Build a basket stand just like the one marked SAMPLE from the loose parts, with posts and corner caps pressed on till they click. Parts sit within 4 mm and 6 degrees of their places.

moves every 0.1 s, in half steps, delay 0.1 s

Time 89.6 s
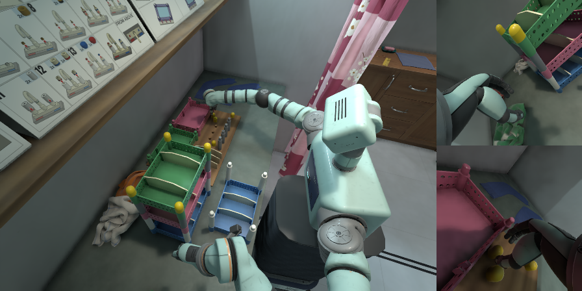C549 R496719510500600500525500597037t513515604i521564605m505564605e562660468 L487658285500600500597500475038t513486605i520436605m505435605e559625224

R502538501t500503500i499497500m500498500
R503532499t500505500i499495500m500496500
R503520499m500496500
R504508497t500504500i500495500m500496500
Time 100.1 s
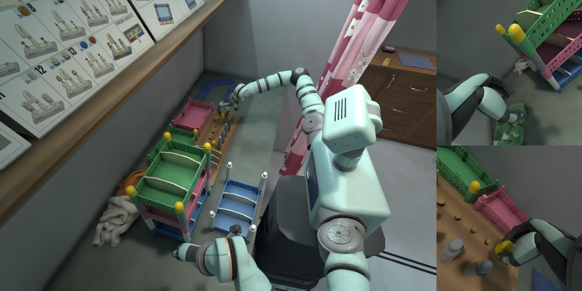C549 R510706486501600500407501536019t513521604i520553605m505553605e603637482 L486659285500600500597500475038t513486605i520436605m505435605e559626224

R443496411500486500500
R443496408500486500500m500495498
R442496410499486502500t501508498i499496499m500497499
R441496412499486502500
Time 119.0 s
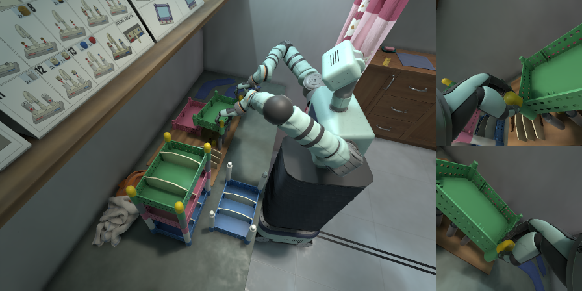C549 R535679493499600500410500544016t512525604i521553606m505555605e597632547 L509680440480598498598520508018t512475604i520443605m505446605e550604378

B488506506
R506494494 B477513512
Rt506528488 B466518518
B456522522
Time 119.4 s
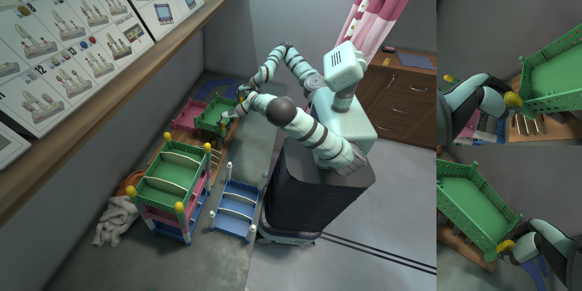C549 R538680489500600499409500542016t512525604i521553606m505555605e599632543 L512680436480598497598520509018t512475604i520443605m505446605e556604373

Lt506474489i498516495 B450526525
B447527527
B448527527
B452525525
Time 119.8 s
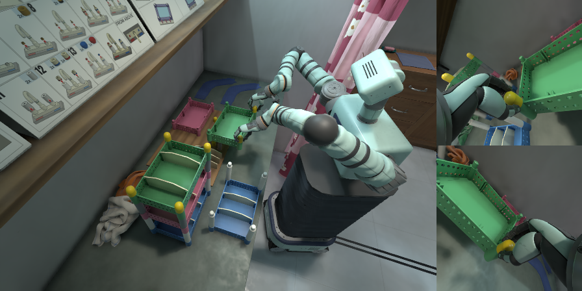C549 R555679467499600500406499535016t512525604i521553606m505555605e610632527 L533679412480598496596521517018t513475604i520443605m505446605e579604354

B459521521
B468516517
B479511511
hold
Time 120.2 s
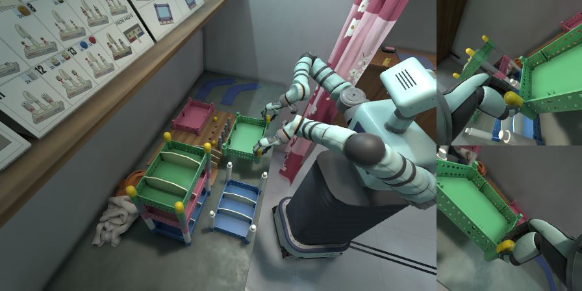C549 R569679450499600500404499529016t512525604i521553606m505555605e620633513 L551679393480598495595521523018t513475604i520443605m505446605e601604339

hold
hold
Rt507528489
hold
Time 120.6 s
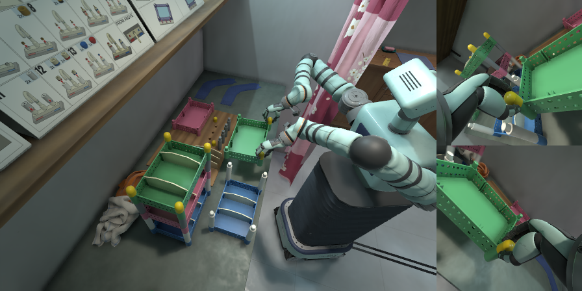C549 R569680449500600500404500528016t512525604i521553606m505555605e621633512 L552680392481598494595520524018t513475604i520443605m505446605e603604338

hold
hold
hold
hold
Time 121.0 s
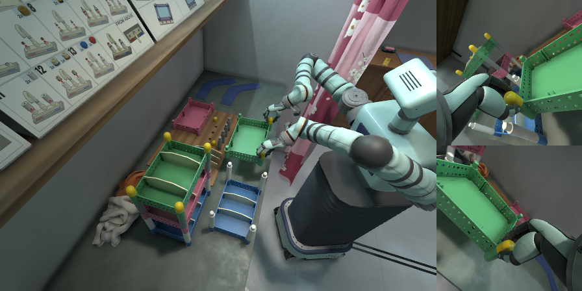C549 R571679449499600500404499528017t512524605i521553606m505555605e622632512 L553679392480598495595521524018t513475604i520443605m505446605e603604338

hold
hold
R505502496 L504504500
R504514497 L504516500t504475490
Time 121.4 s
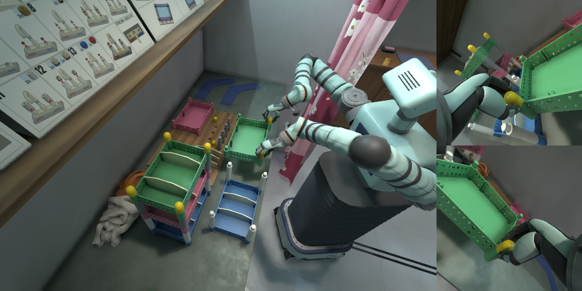C549 R570679449500600500404500528017t512524605i521552606m505555605e621632512 L552680392480598495595520524018t513475604i520443605m505446605e603604338

R501534498 L502534501
R498552499 L501552503
R499564502 L500566504
R499570502 L500570504
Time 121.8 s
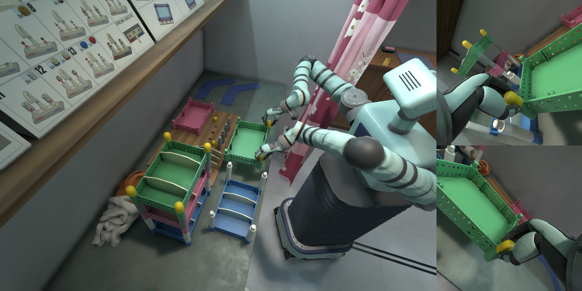C549 R570687449500600500404500528017t512524605i521552606m505555605e621636512 L552688392480598494595520524018t513475604i520443605m505446605e601609340

R501568498 L502566501
R503558499 L504558502
R504542497 L504544502
R504526497 L504528500
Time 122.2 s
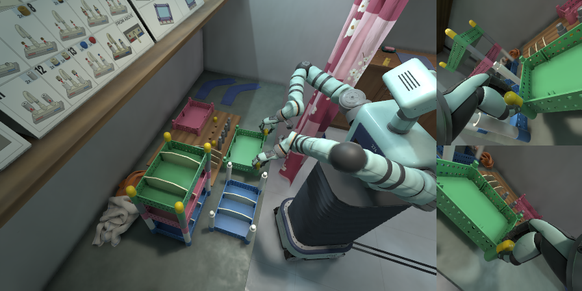C549 R569703450500600500404500528017t512524605i521552606m505555605e619645512 L552703393481598494595520524018t513475604i520443605m505446605e597618343

R502512496 L503514499
R502504496 L503506499
R501500498
R501498498
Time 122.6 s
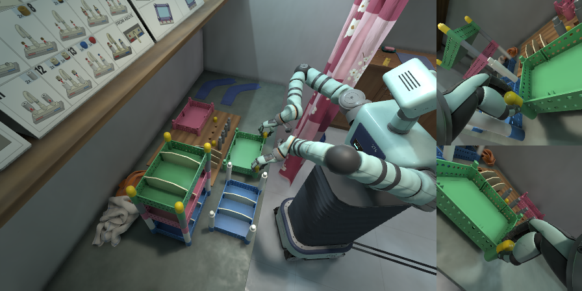C549 R569707450500600500404500528017t512524605i521552606m505555605e619647512 L552708393480598495595520524018t513475604i520443605m505446605e596622344

L502496501
hold
Rt507528488
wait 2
R504498497 L503500499501500503500
R505502496503500504500 L505506498503500504500
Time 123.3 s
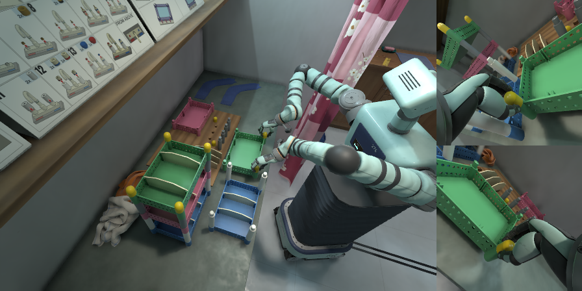C549 R569708450500600499404500528017t513524605i521552606m505555605e619648512 L552708393480598495595520524018t513475604i520443605m505446605e596622344

R505510496504500505500 L505512498503500506500
R505514496503500506500 L507518499502500508500
R507518495503500506500 L507520499503500506500
R507518495503500506500 L507522499503500506500
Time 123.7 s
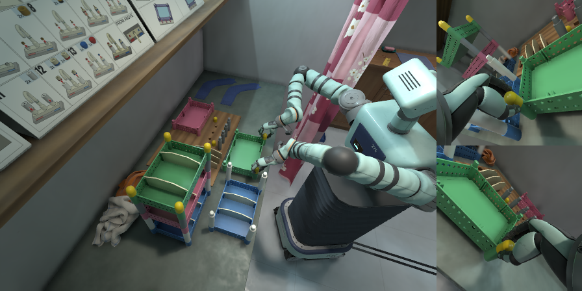C549 R570710450497600501404497528017t513524605i521552606m505555605e618650512 L552711393477597496594523524018t513475604i520443605m505446605e595624345

R505520496 L505522498
R502520496 L505522498
R501514498 L504516500
R504508497 L502508501
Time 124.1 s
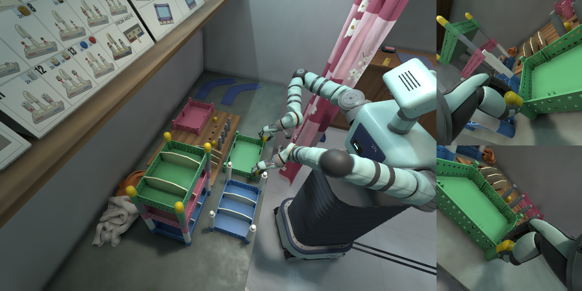C549 R570716450495600503404494528017t513524605i521553606m505555605e618654511 L553717393475597498594525525018t513475604i520443605m505446605e595629346

hold
hold
hold
Rt505522492i497487495m499489495 Lt502481493i499513496m499511495
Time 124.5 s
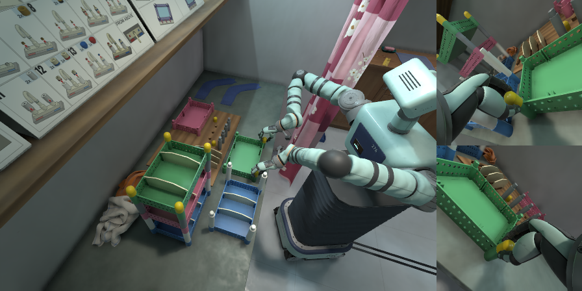C549 R570717450494600503404494528017t513524605i520553606m505555605e618655511 L553718393475597498594525525018t513475604i520443605m505446605e594630346

Rt502508498i499495499m500496499 Lt501493499i500504499m500504499
R501496498t500499500i500501500m500501500 Lt500501500i500499500m500499500
R501496498t500499500i500501500m501501500 Lt500501500
Rt500499500i500502500m500502500 Lt500502500i499498500m500498500
Rt500498500i500502500m500502500 Lt500502500i500498500m500498500
Rt501495500i500507500m500506500 Lt500507500i500495500m500495500
R501494498t501490499i500510499m500510499 L503494499t500509500i500493500m500492500
R502482496t500493500i499508499m500507500 L504478497t500507500i500496500m500494500
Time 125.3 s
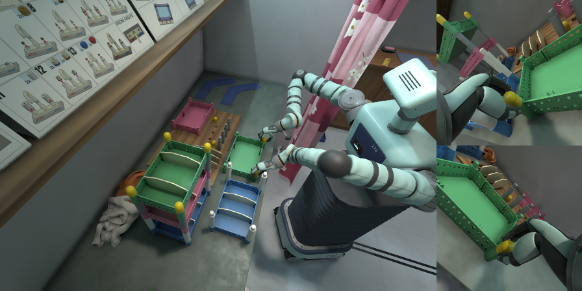C549 R570717450494600503404494528025t513520605i521557606m505559605e618655511 L553718393474597498594525525026t513479604i520439606m505442605e594630346

R502466496t500496500m500502500 L502460496i500499500e506470494
R500442496500498500500i500501500 L505434491501502498500e511446483
R493424492500492500500 L509410482500504496500m500499500
R478436477501482498500 L517402468499506493500
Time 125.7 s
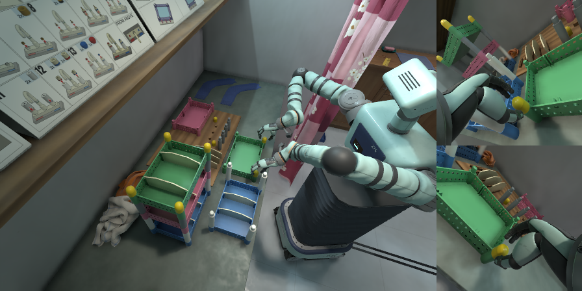C549 R570710449494600502404494527038t513514605i520565605m505565605e618651511 L553710392475597498594525524037t512485604i520436606m505436605e596623344

R464458465499472497500 L522404455498510490500
R457476461499468497500 L523406449499512488500
R455486460499468497500 L523406449499512488500
R455488460499468497500 L525404450499510488500
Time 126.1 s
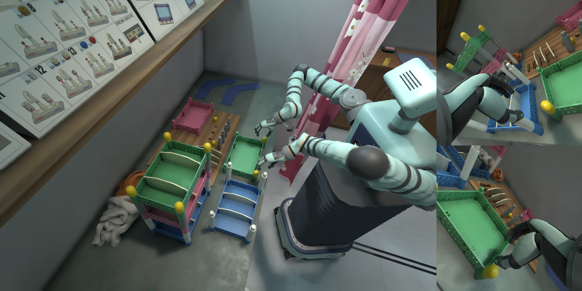C549 R563700443496600502400496509038t513514605i520564605m505564605e615647510 L557689384481598499597519517038t513486604i520436606m505435606e602606329

R459488462499468497500 L525404450499510486500
R464488465499470497500 L526404448499512486500
R467490469498474499500 L526404448499512488500
R477496479498482499500 L525404450499512488500
